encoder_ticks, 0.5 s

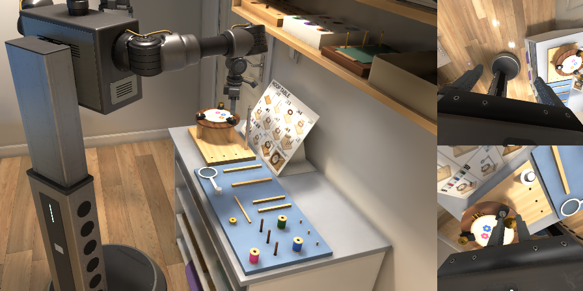R joints 94 32 -113 85 -69 5 -156, 570 -285 197, 0 0 -100, -87 -50 0, 25. L joints 143 31 -117 122 -69 39 -157, 420 223 499, 0 0 -100, 42 -91 0, 110. Torso joints 847. Base. Camera -809 -1058 930, 74 45 -50, 54 -84 5
3114,2407,760,3018,1261,2105,272,25,3674,2403,718,3438,1267,2490,258,110,847,0,0,2048

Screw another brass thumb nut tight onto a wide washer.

3090,2367,750,2950,1281,2108,233,0,3673,2404,717,3439,1267,2489,257,110,848,0,0,2048
